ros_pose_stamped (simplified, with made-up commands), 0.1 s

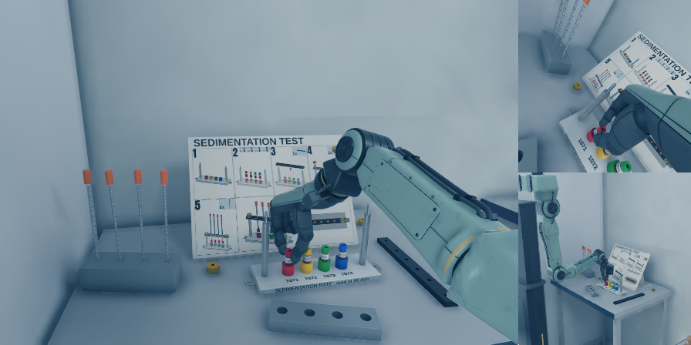R 579 -9 63, 7 0 -100, 97 25 7, 6, tips 21 36 149, 22 69 150, 8 54 75, -13 51 67. Base. Camera 57 292 394, 88 -39 -27, -40 -92 2
pose: {position: {x: 0.5794, y: -0.0094, z: 0.0628}, orientation: {x: 0.612, y: 0.790, z: 0.022, w: 0.028}}
gripper: {position: 0.0060}
thumb: {thumb_x: 0.0206, thumb_y: 0.0361, thumb_z: 0.1486}
index: {index_x: 0.0221, index_y: 0.0688, index_z: 0.1500}
middle: {middle_x: 0.0082, middle_y: 0.0537, middle_z: 0.0753}
ring: {ring_x: -0.0135, ring_y: 0.0515, ring_z: 0.0669}
base: {forward: 0.0000, left: 0.0000, turn_left: 0.000}

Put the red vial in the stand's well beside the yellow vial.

pose: {position: {x: 0.5794, y: -0.0094, z: 0.0637}, orientation: {x: 0.612, y: 0.790, z: 0.022, w: 0.028}}
gripper: {position: 0.0093}
thumb: {thumb_x: 0.0206, thumb_y: 0.0331, thumb_z: 0.1486}
index: {index_x: 0.0222, index_y: 0.0718, index_z: 0.1500}
middle: {middle_x: 0.0081, middle_y: 0.0532, middle_z: 0.0760}
base: {forward: -0.0001, left: 0.0000, turn_left: 0.000}
